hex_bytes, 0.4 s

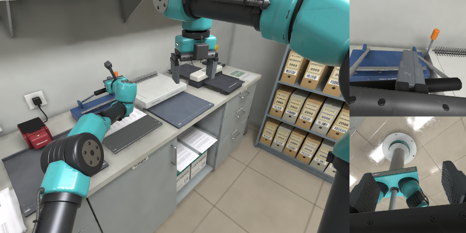R 53 208 510, 0 100 0, 95 0 30, 94. L -317 386 870, -60 11 79, 79 -2 61, 0. Camera 639, 0 57 82, 100 0 0

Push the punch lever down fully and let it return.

8017FE8008008007FF000A2D7ED87F8038FA833930
